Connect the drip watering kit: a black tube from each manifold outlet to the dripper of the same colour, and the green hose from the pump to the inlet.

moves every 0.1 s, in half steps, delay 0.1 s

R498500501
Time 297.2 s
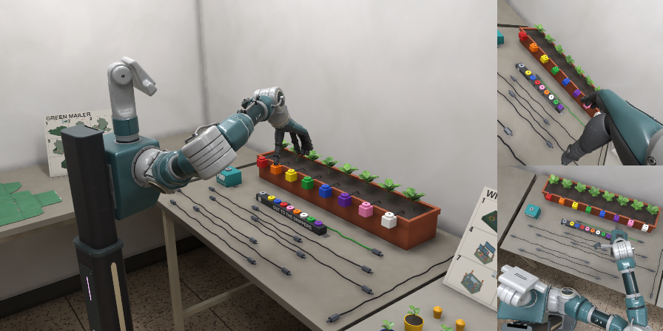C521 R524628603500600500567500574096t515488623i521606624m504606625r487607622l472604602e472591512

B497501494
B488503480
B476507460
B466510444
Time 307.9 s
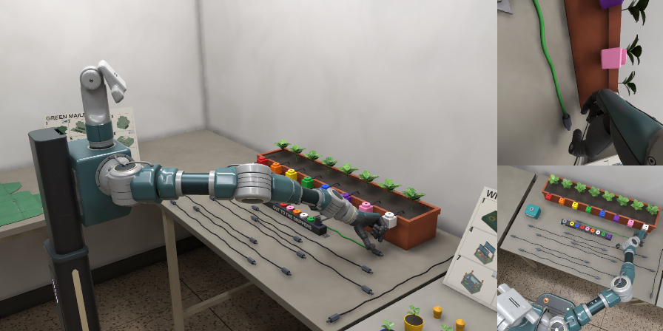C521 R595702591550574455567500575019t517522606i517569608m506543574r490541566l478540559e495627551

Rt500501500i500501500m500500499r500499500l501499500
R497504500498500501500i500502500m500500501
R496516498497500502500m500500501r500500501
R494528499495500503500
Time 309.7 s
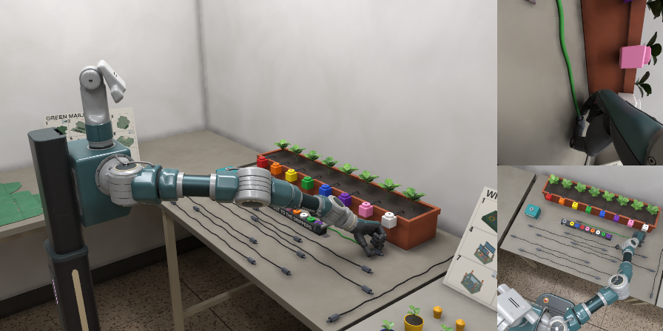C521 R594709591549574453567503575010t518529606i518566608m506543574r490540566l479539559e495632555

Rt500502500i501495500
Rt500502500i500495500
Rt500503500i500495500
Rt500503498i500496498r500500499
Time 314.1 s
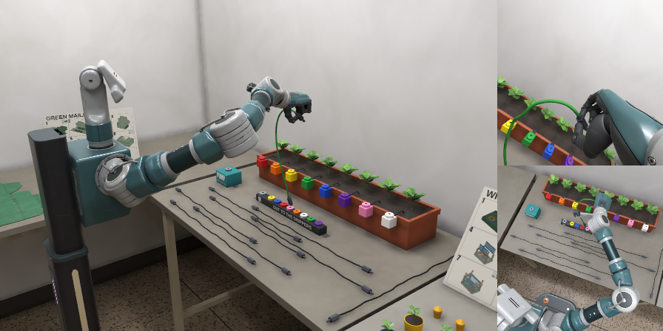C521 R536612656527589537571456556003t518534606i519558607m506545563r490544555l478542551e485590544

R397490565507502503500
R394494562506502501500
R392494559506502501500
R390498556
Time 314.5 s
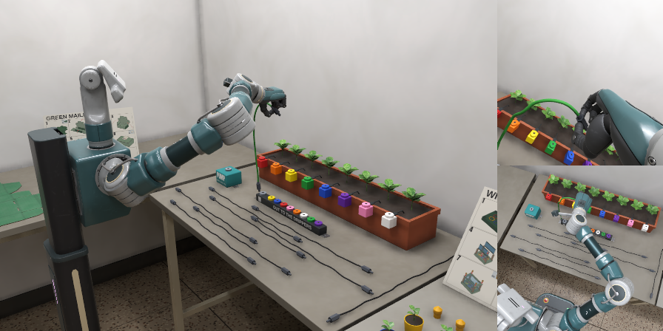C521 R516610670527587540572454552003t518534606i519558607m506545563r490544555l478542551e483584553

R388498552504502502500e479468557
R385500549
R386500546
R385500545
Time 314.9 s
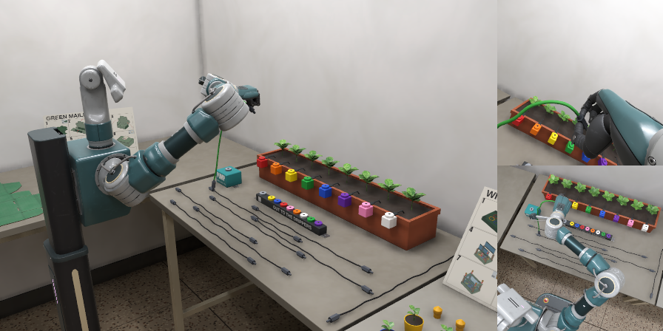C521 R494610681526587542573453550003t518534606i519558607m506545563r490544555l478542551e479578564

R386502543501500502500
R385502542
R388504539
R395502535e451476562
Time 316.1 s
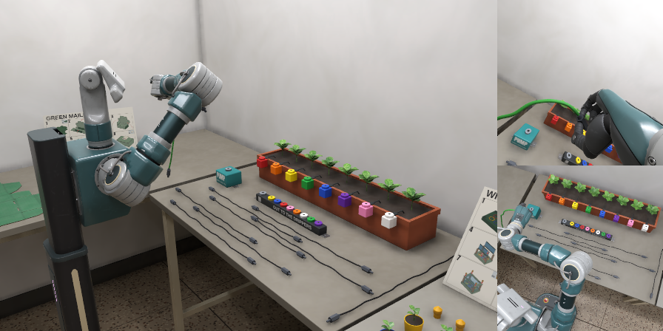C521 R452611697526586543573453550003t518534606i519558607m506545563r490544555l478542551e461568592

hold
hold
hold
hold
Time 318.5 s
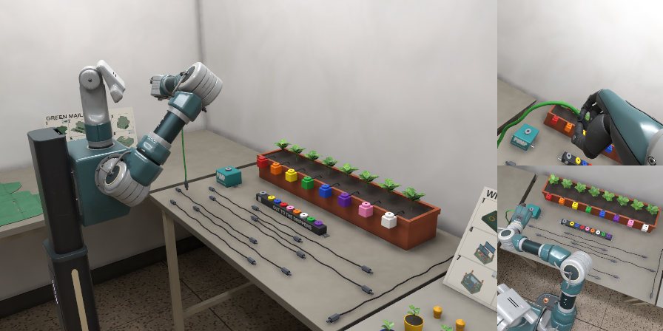C521 R452611697526586543573453550003t518534606i519558607m506545563r490544555l478542551e461568592

hold
hold
hold
hold
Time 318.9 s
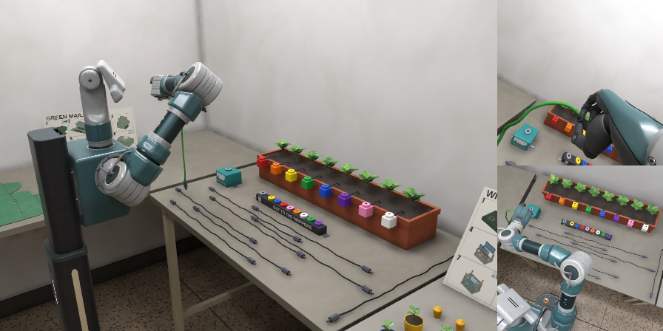C521 R452611697526586543573453550003t518534606i519558607m506545563r490544555l478542551e461568592

hold
hold
hold
hold
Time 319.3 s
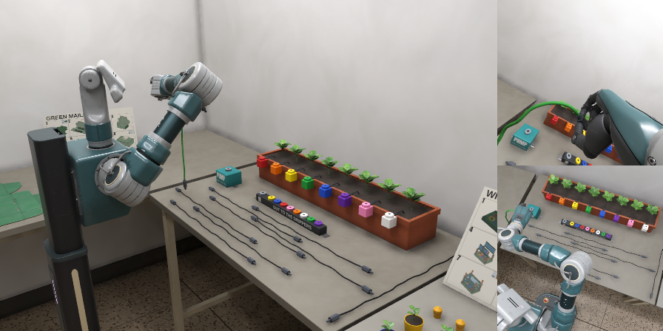C521 R452611697526586543573453550003t518534606i519558607m506545563r490544555l478542551e461568592

hold
hold
hold
hold
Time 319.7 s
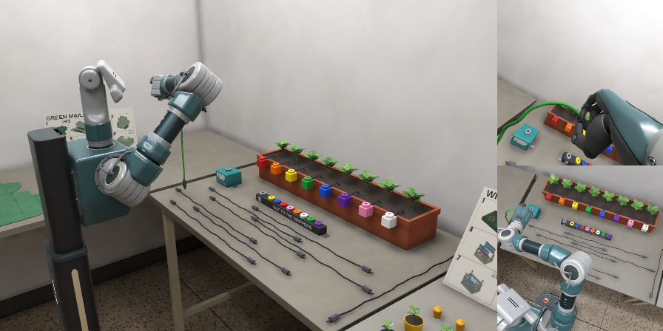C521 R452611697526586543573453550003t518534606i519558607m506545563r490544555l478542551e461568592

hold
hold
hold
R497500510
R495502521
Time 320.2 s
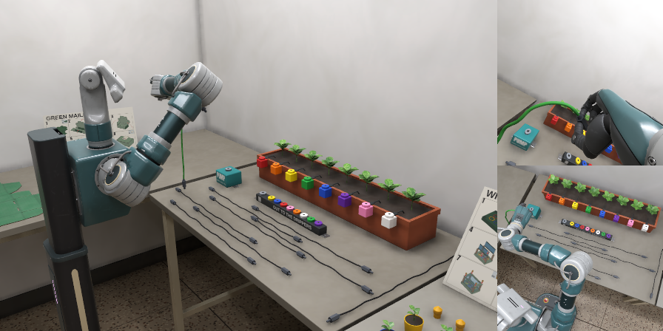C521 R452611697526586543573453550003t518534606i519558607m506545563r490544555l478542551e461568592

R493508539
R491514553
R493530563497502500500e492540565
R497548558493504500500e509566572
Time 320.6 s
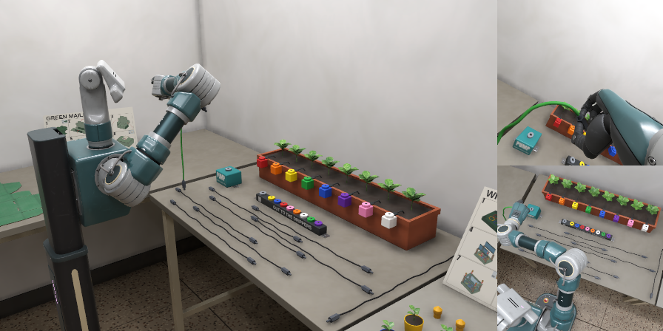C521 R452613705526586543573453550003t518534606i519558607m506545563r490544555l478542551e459570598

R511564522490506500500t501512495i502488492r500499500e536582551
R523570477487506499500t501510495i502489493e558584520
R533566440484506499500e562568491
R538558429482506498500t501511495e552540473
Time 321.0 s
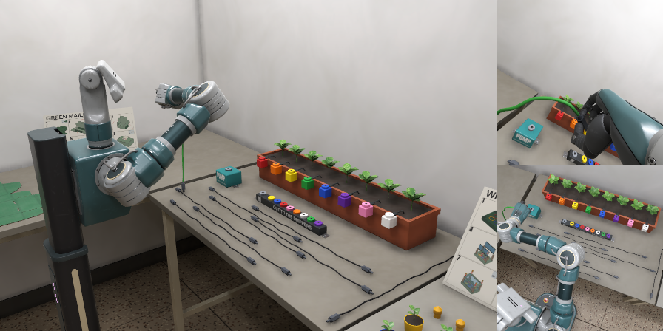C521 R454627707528590534575457551003t518534606i518558607m506545563r490543556l478542551e465584608

R540550425482508498500
R540548425482506498500t501512494i502488492
R541552427480506499500
R541554430478504501500
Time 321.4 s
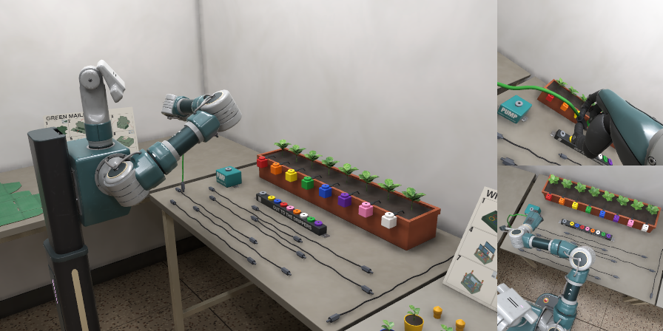C521 R463637692530593522577463552003t518534606i521558607m506545563r490543556l478542551e474590600

R538558432478504501500t502511495i499489493
R536560433477504499500
R534562434477502499500
R534564437477500499500
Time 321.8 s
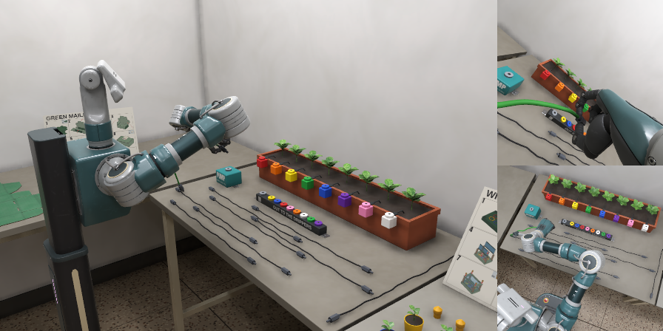C521 R471649677530595507578471555002t517534606i527556606m506545563r490543556l478542551e480592592

R534566437477500499500
R535568439477500499500t504511494
R533568440479500498500
R533570443479500498500
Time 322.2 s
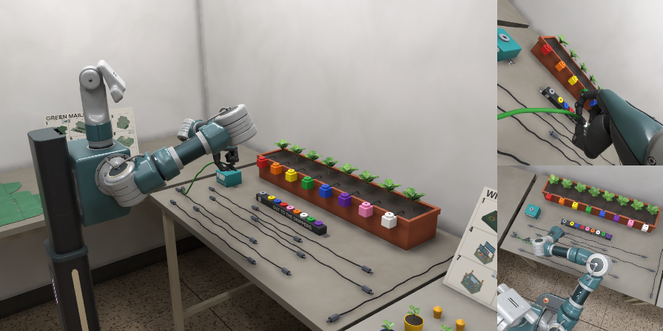C521 R478663663530595492578480559001t517534606i527556606m506545563r490543556l478542551e485596585

R533572443478500496500t505511494i494489493
R533574443478498496500
R531574444478498496500
R532574445478498496500i500490494
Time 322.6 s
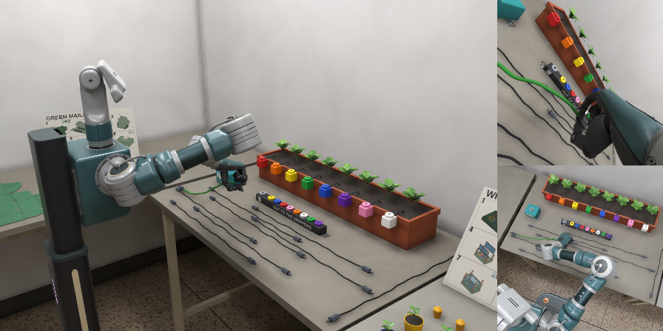C521 R485678651532592478577488562003t521533607i520558607m506545563r490543556l478542551e488602581

R530578449478498496500
R530578452478498496500
R529578458480500497500
R525576463484500494500
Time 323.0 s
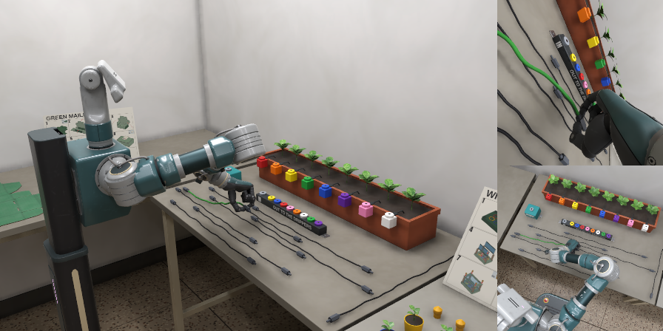C521 R492693640534587465576496565003t521533606i521558607m506545563r490543556l478542551e490608578

R518566473487500495500
R512554482
R506538491496500498500
R503528493
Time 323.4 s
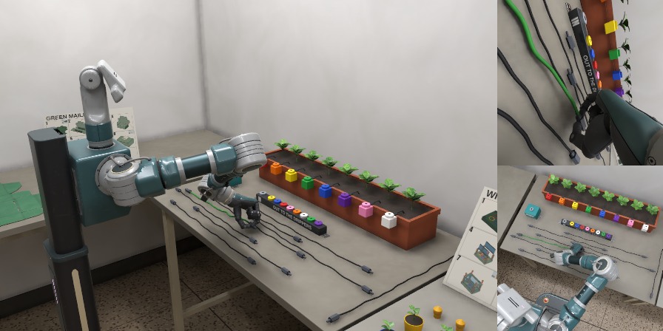C521 R496706634536583458576499565003t522533606i521558607m506545563r490543556l478542551e492616580

hold
R497504500
hold
hold
R498500501t500506497i500494497
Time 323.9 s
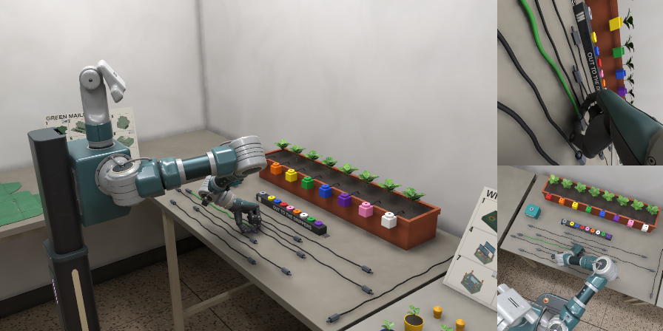C521 R496709634537583457576499565003t522533606i521558607m506545563r490543556l478542551e492618581

Rt499500500i500499500
Rt500499500i500501500
R497500500t500498500i500502500
Rt500498500
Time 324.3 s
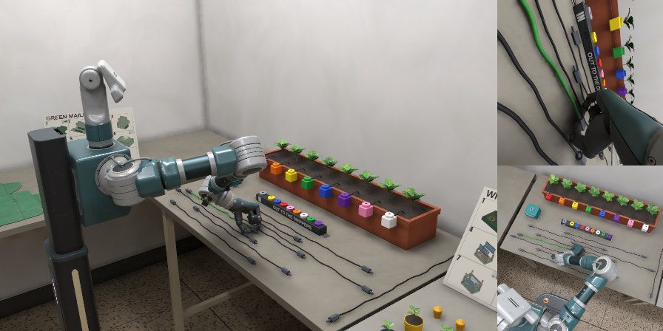C521 R496709634537583457576499565005t521532607i520559607m506545563r490543556l478542551e492618581

Rt500497500i500502500
Rt498492500i499509500m500499504r500499504l500499503
R498496501t497492500i498508501m500498507r500499503
R498488501t497496500m500498507r500498507l501498506
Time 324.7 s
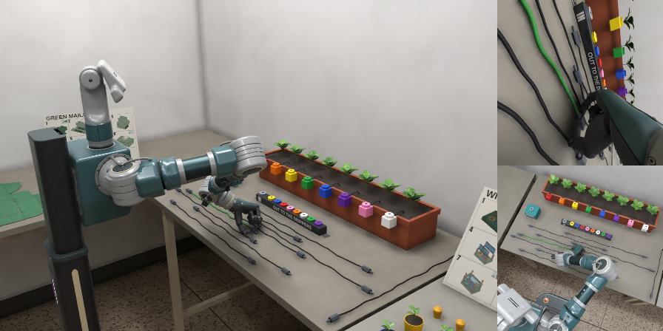C521 R496709634537583457576499565013t520526607i520565607m506544565r490542557l478541552e492618581

R497476500i498502500m500500507r500499504
R497464500t498501500l500500503
R497460500m500500504r500500502l500500502
R498474501m500500502l500500502
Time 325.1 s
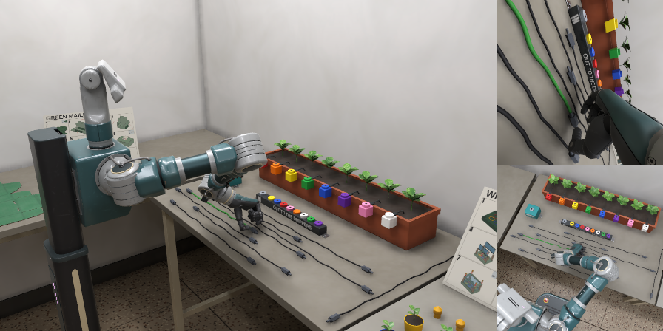C521 R496704634537583457576499565017t518524607i518569607m506544573r490541562l478540557e492615579

Rr500500502
R498498501r500500502
Rl501500501
hold
Rr500499501
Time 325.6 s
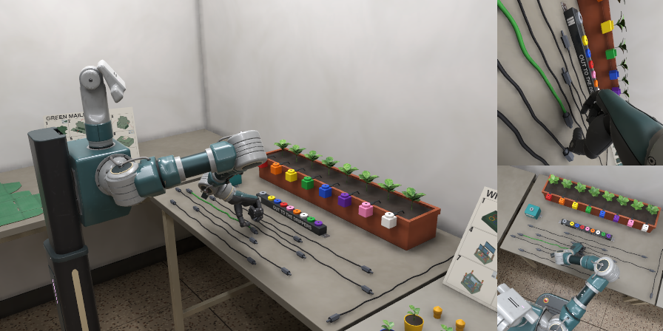C521 R496702634537583457576499565017t517524607i518569607m506543574r490541565l479539559e492613578

R498500497
R504496485500506500500
R513492466500512500500
R524488447499520498500
R530486432499526498500
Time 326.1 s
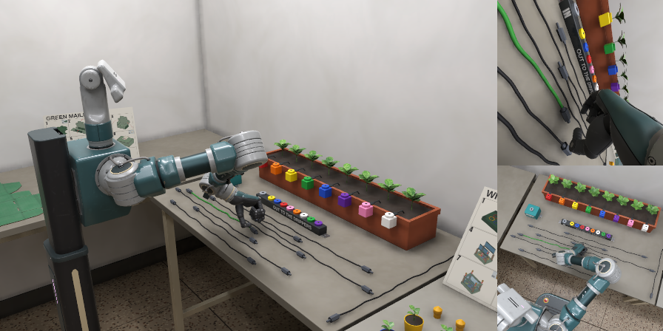C521 R498701629534583455580500560017t517524607i518569607m506543574r491540566l479539560e492613576

R537482417496534498500
R541482405496538498500
R545480400496542498500
R546480399496542498500
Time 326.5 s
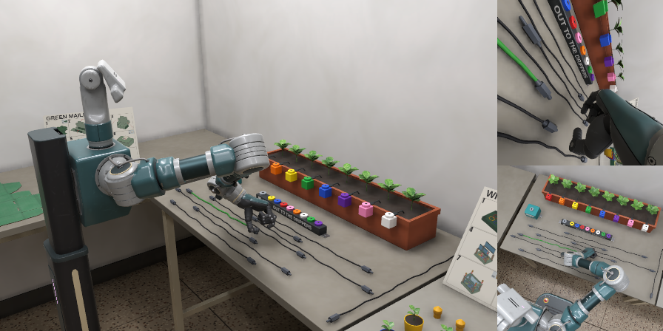C521 R505698611524582447592499540017t517524607i518569607m506543574r491540566l479539560e493611564

R546482399497542500500
R545482397497542500500e495510416
R545482397496542498500e492520413
R545484397494542499500e489520422
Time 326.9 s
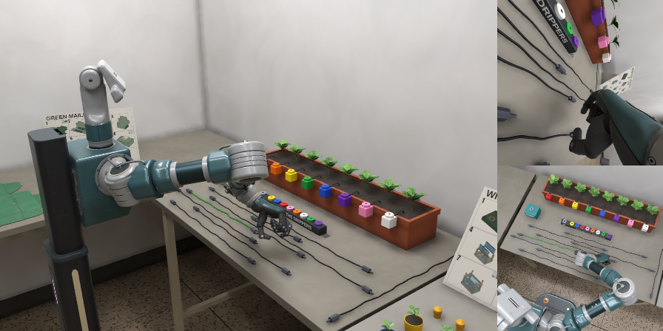C521 R514694590507581441599500512017t517524607i518569607m506543574r491540566l479539560e492611548

R545486397494542499500
R548484398496542501500
R548486398496542501500
R547488396496542501500
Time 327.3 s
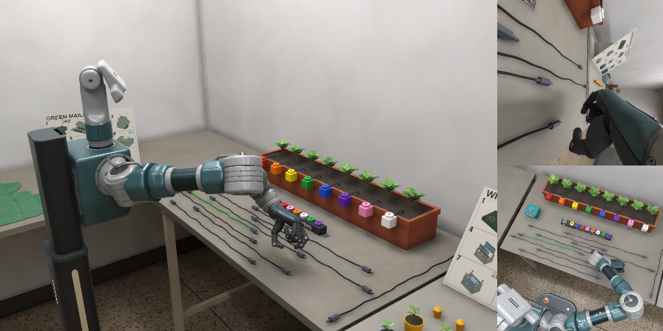C521 R522691569489579440598500482017t517524607i518569607m506543574r491540566l479539560e489613532

R547492396496542501500
R547494396497542500500e484522457
R547496396497542500500e486526463
R546500395496542501500
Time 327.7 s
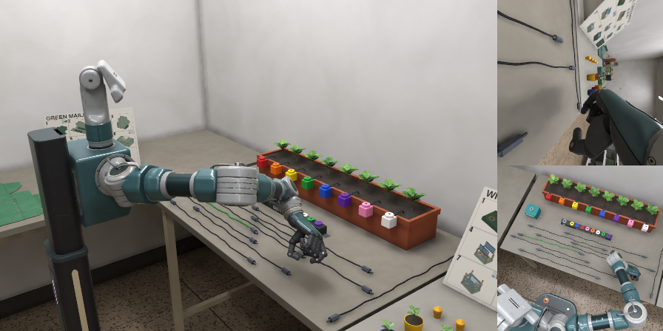C521 R531690548471578444589500454017t517524607i518569607m506543574r491540566l479539560e486616522

R546504395496542501500
R547508396496542501500
R545518400496540501500
R542526410496536501500
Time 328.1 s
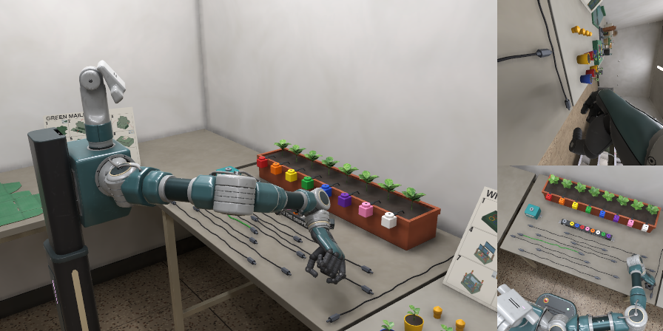C521 R540692526454576454571500429017t517524607i518569607m506543574r491540566l479539560e484620518

R531534429498528501500e514536524
R521538451500520500500
R509538471499510498500
R504530488
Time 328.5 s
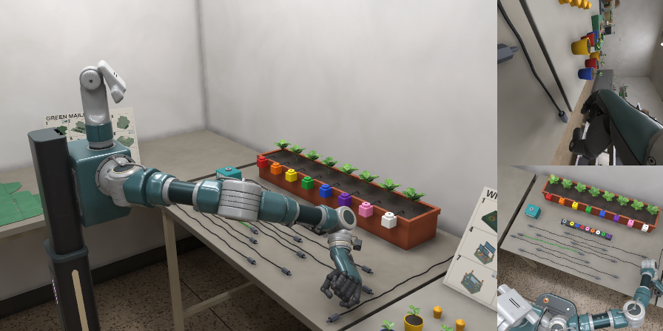C521 R545699513445575463556500417017t517524607i518569607m506544574r491540566l479539560e487626522

R498516497
hold
R498498501500500500500
hold
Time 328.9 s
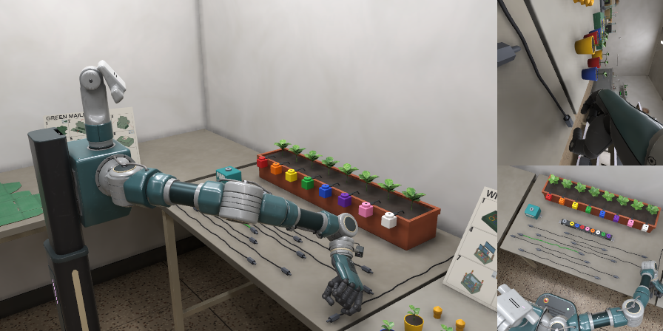C521 R546702512445575462556499417017t517524607i518569607m506544574r491540566l479539560e487628524

hold
R496498501
R493504500
R492516499496498498500
R492526499
